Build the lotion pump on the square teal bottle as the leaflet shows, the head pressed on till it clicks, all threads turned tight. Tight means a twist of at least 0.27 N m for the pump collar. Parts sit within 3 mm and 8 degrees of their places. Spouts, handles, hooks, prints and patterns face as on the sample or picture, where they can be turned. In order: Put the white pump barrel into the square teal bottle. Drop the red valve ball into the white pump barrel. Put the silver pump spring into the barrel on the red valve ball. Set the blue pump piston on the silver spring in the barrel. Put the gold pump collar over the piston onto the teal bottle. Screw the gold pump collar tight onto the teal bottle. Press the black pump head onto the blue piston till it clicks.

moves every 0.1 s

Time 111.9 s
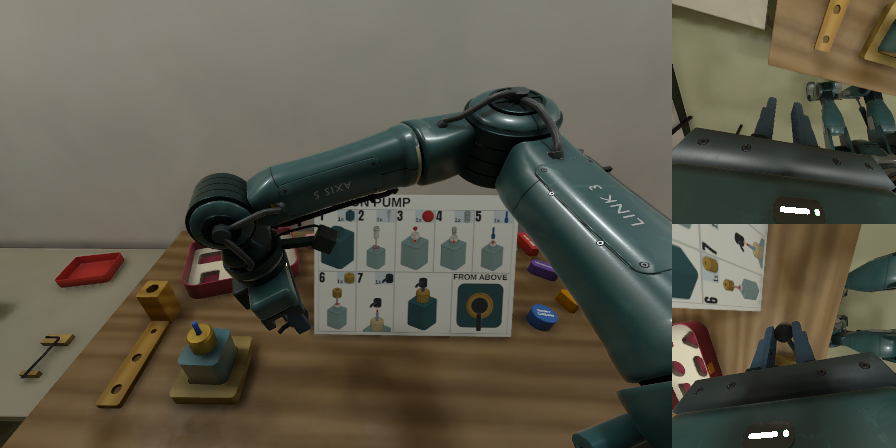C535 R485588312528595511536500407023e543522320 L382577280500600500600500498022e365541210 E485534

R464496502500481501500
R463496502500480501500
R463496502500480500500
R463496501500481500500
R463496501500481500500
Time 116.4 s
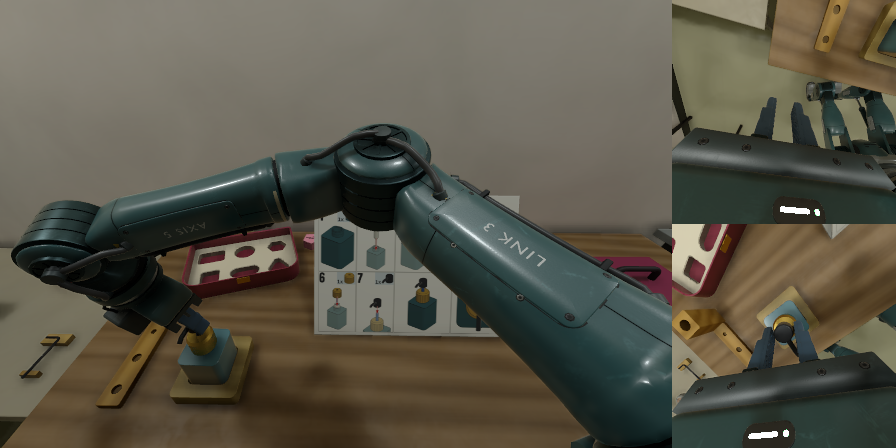C535 R444593313513596526589500454032e511528310 L382577280500600500600500498022e365541210 E485534

hold
hold
hold
R500493500500500500540
R500485499500500500540
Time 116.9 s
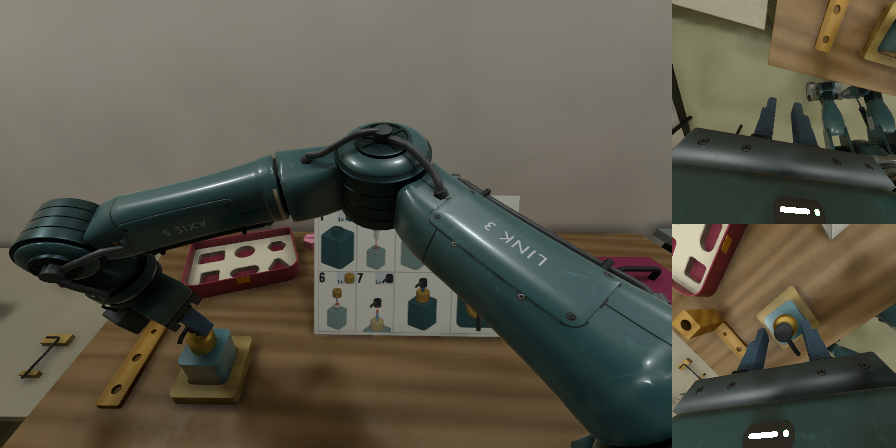C535 R444591313513596526589500454050e511528309 L382577280500600500600500498022e365541210 E485534

R502472497500500500540
R506462494500500500535
R515462484
R524469475
R525478474
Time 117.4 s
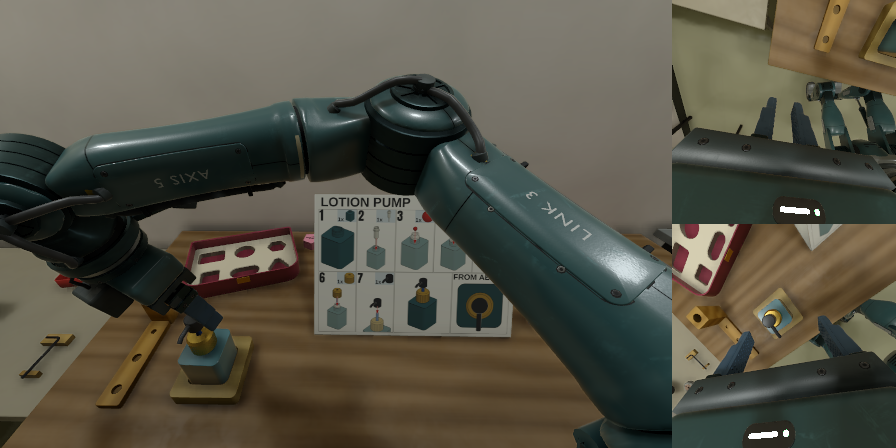C535 R451574306513596526589501454090e516518310 L382577280500600500600500498022e365541210 E485534

R520486480500500499500
R511493488
hold
R501500499
hold
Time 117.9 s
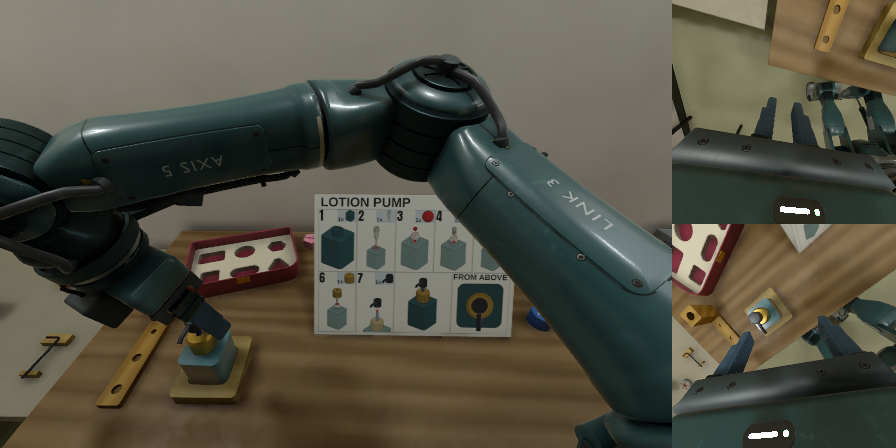C535 R455571301513596526589500455090e520515310 L382577280500600500600500498022e365541210 E485534

hold
hold
hold
hold
hold
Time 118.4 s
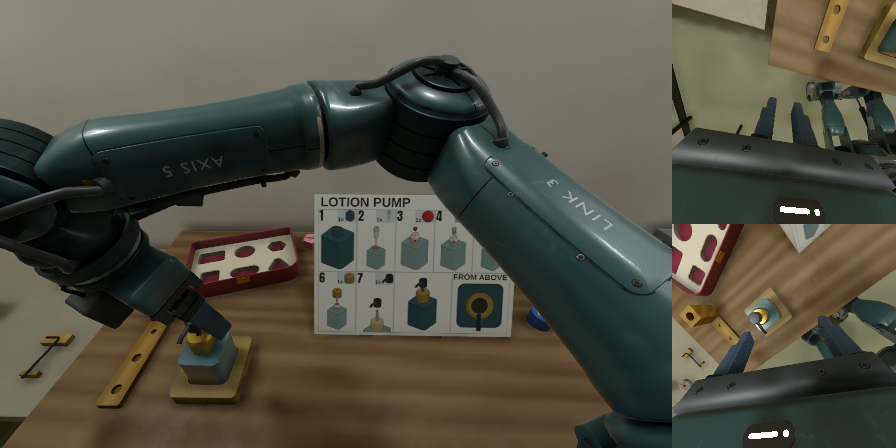C535 R455572301513596526589500454090e520515310 L382577280500600500600500498022e365541210 E485534

done
